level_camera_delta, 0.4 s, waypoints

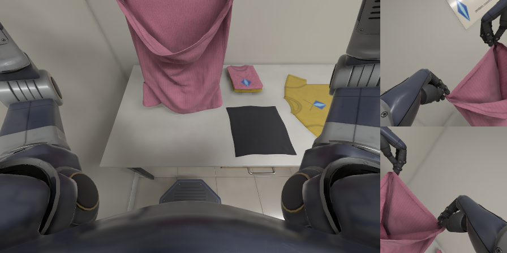R 83 72 394, -21 87 45, -36 -50 79, 0, tips 14 43 125, 21 50 125, 6 52 126, -12 47 122, -28 49 109. L -162 73 396, 21 87 45, -37 50 -79, 0, tips 13 -60 119, 22 -50 125, 3 -44 124, -12 -47 122, -28 -49 109. Base. Head 0 60. Camera 1409, 0 87 50, 100 0 0

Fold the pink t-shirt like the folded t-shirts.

R498499499500500500500t506537480i498480490m498488493l500501500 L498500500t506479487i496519491m502508496r500500500l500500500 B499494507 E500499
